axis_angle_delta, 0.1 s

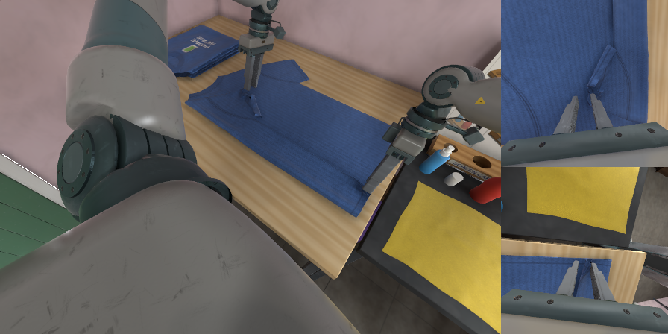R 515 87 37, -31 -7 -95, -93 -20 31, 30. L 522 612 37, -22 -5 -97, -95 -20 23, 30. Base. Head 53 56. Camera 98 60 521, 34 45 -83, 79 -61 0

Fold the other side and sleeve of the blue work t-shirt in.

right position: 1.7 0.3 0.0; rotation: 0.22 -0.98 0.00 7.0
left position: 1.7 0.3 0.2; rotation: 0.19 -0.98 -0.01 4.9
